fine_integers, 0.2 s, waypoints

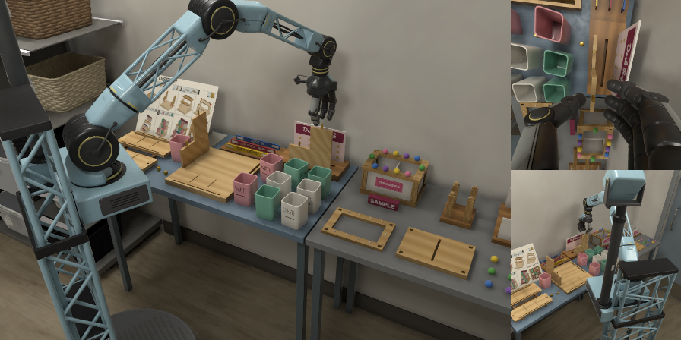R 904 21 257, 4 2 -100, 87 48 5, 32, tips 0 -29 175, 30 27 178, 0 26 178, -30 27 178. Base. Camera -137 -1249 1020, 43 74 -52, 85 -52 -3
90376,2075,25689,15835,26824,658,3205,0,-2920,17532,3034,2661,17802,0,2616,17772,-3034,2655,17783,0,0,0

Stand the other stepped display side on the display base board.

90249,2069,24670,15828,26827,657,2915,0,-2720,17532,3034,2361,17802,0,2316,17772,-3034,2355,17783,1,0,-1
